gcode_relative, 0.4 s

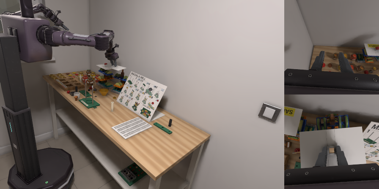R 576 -318 309, 42 2 -91, 3 -100 -1, 22. L 620 356 528, 75 -23 -62, -30 -96 0, 37. Base. Camera -628 -1298 721, 80 44 -40, 52 -85 10

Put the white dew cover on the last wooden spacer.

T1 G91 G1 X-0.6 Y6.8 Z2.1 A-0.2 B0.1 C0.0 S16.6
T2 G91 G1 X-0.8 Y8.1 Z-1.7 A-0.2 B0.1 C0.0 S36.9
M100 (base) 0.3 1.6 0.1
